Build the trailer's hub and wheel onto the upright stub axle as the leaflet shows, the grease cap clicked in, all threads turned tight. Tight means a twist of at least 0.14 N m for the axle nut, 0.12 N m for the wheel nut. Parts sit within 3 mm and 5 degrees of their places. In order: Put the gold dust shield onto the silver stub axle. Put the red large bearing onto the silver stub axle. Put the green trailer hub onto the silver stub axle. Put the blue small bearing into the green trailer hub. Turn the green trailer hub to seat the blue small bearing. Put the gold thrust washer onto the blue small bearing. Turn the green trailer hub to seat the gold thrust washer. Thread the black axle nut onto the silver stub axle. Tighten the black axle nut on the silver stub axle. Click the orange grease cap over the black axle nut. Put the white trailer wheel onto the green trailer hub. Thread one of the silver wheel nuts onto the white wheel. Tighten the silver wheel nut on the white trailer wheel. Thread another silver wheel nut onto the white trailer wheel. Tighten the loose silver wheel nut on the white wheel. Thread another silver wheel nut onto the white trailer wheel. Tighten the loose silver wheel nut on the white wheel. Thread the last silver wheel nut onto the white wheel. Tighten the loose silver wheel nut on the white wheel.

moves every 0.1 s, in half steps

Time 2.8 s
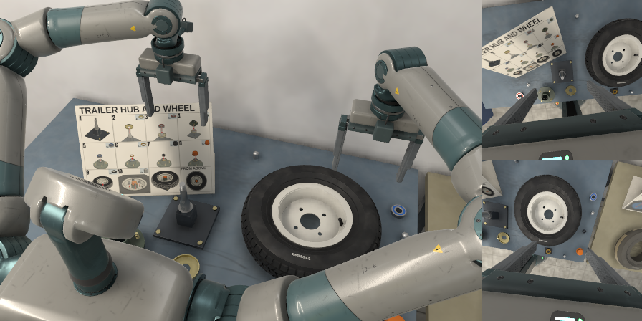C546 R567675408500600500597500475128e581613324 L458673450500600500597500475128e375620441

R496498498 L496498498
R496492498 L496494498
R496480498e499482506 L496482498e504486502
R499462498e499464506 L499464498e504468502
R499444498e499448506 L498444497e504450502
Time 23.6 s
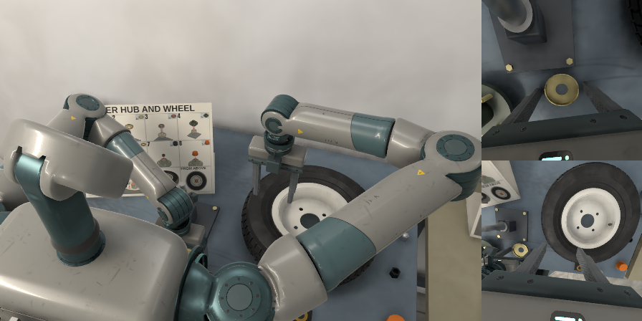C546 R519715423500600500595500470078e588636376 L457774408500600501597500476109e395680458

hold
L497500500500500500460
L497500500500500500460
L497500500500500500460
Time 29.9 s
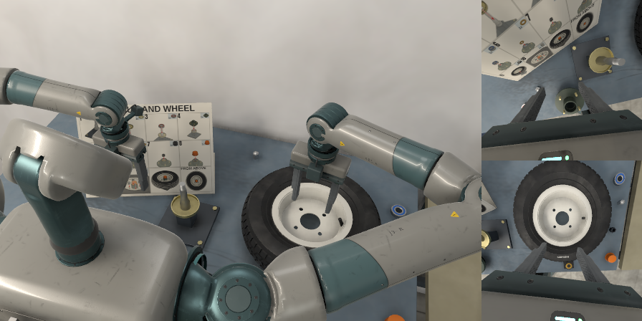C546 R543715417500600500589500454078e599641353 L417732448501600500592499461086e333649448

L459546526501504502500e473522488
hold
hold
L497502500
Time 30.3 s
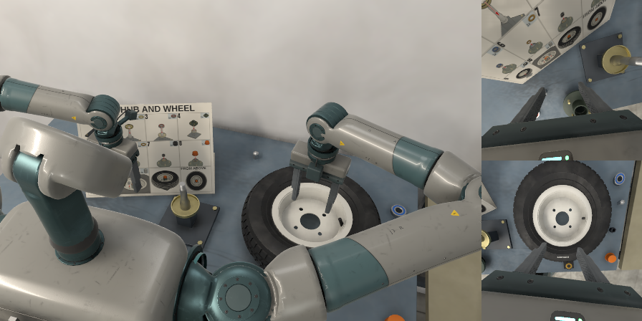C546 R543715417500600500589500454078e599641354 L412738451500600500591500459086e329652447

hold
hold
B500500505
B500500519
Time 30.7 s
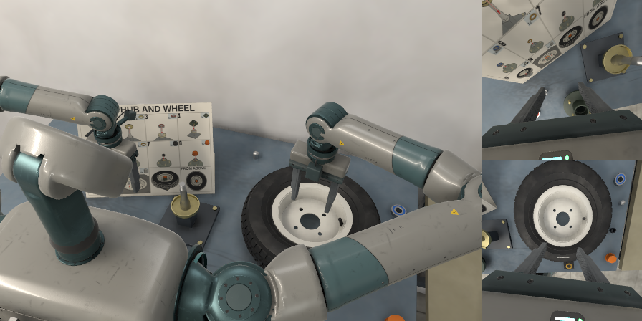C546 R542715418500600500589500455078e599641354 L412738451500600500592500460086e329652446

B500500537
B500500549
B500500552
B500500544
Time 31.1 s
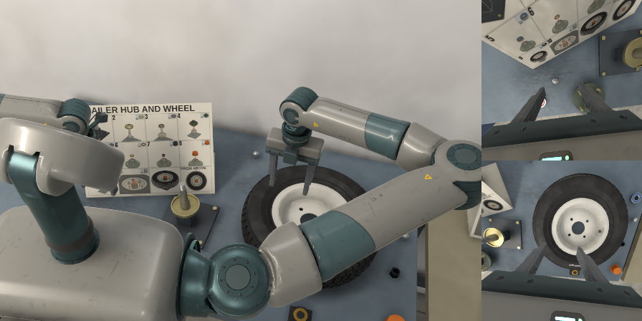C546 R527715432500600500595500468078e594641375 L393738447500600500596500473086e314652432

B500500527
hold
hold
hold
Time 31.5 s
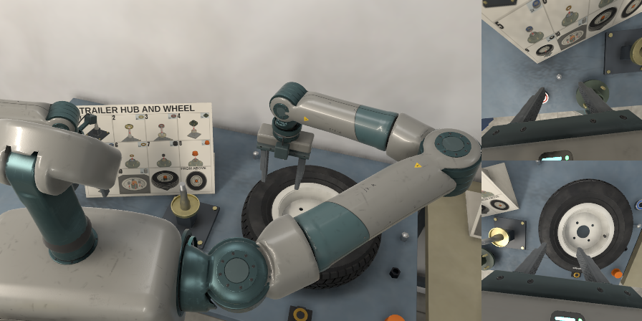C546 R524715434500600500596500471078e591641382 L390738445500600500597500476086e309652426

hold
hold
L481496492
L464492485
